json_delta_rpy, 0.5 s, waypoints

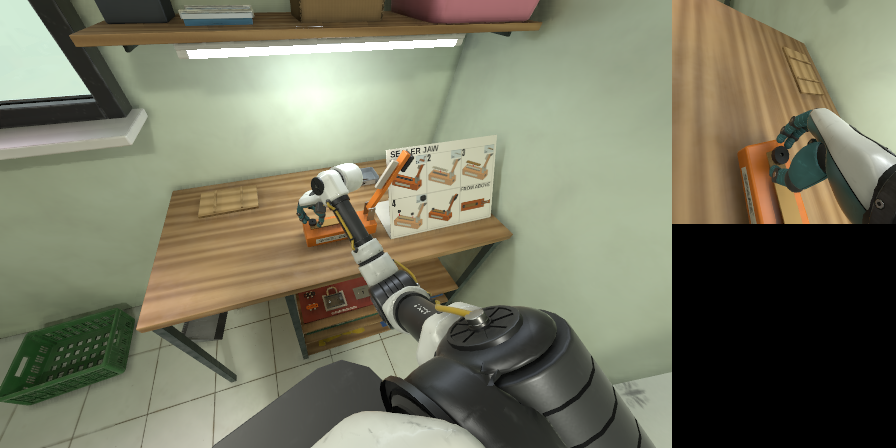R 561 -297 884, 0 -1 -100, 87 50 -1, 33, tips 15 22 124, 24 71 125, 7 70 126, -10 39 66, -22 40 59. Base. Head -34 45. Camera 76 -50 1449, 56 -39 -73, -56 -83 2

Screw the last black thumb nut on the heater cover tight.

{"arm": {"position": {"x": 0.2, "y": -0.2, "z": 0.0}, "rotation": {"roll": 0.9, "pitch": -0.1, "yaw": 55.6}, "thumb": {"thumb_x": 0.2, "thumb_y": 0.4, "thumb_z": 0.0}, "index": {"index_x": -0.2, "index_y": 0.1, "index_z": 0.1}, "middle": {"middle_x": 0.0, "middle_y": -0.1, "middle_z": 0.0}, "ring": {"ring_x": 0.0, "ring_y": 1.1, "ring_z": -0.1}, "little": {"little_x": 0.6, "little_y": 0.0, "little_z": 0.5}}, "head": {"pan": 0.1, "tilt": 0.1}}
